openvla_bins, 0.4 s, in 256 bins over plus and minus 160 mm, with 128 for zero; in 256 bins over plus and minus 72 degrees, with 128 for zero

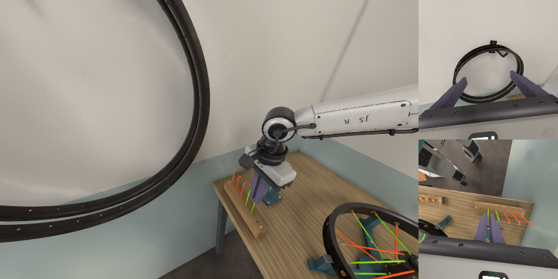R 149 181 441, 0 83 56, -42 -51 75, 8. L -289 -103 -156, -9 -25 96, 95 -32 1, 128. Base. Head 3 34. Camera 1391, 0 -82 -57

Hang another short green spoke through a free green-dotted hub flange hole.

128 124 125 128 128 128 0 128 128 128 128 128 128 255 128 128 128 128 128
